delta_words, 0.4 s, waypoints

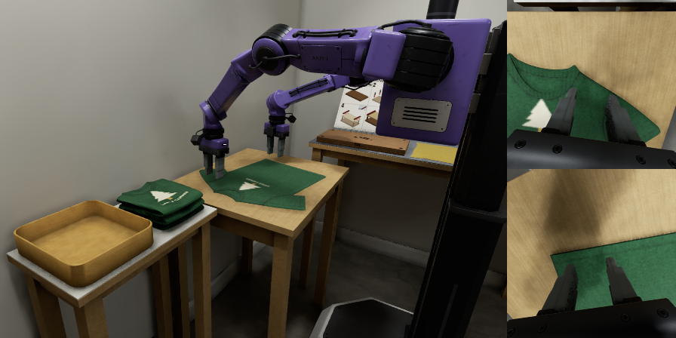R 104 376 1249, 0 100 0, 76 0 -65, 42. L -120 376 986, 1 100 0, -76 1 65, 42. Base. Camera 1149, 1 34 94, 100 -4 0

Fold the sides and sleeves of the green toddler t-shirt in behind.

R right 1 down 40 away 2 tipaway 0 L right 1 down 41 tipaway 0 B500500500
